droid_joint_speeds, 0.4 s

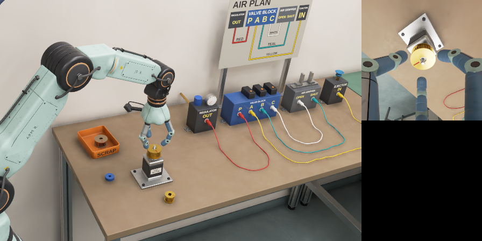R joints -15 27 82 -2 63 -10, 532 141 1031, 1 1 -100, 90 43 1, 54, tips 0 -34 147, 31 18 147, -30 17 147. Torso joints 274. Base. Camera -137 -1049 2031, 45 70 -55, 87 -48 11

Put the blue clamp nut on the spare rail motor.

[-0.21, -0.43, 0.68, -0.03, -0.24, -0.86, 0.74, 0.000, 0.014, -0.003, -0.017, -0.011, -0.004, 0.013, -0.006, -0.005, 0.000, 0.000, 0.000, 0.000]
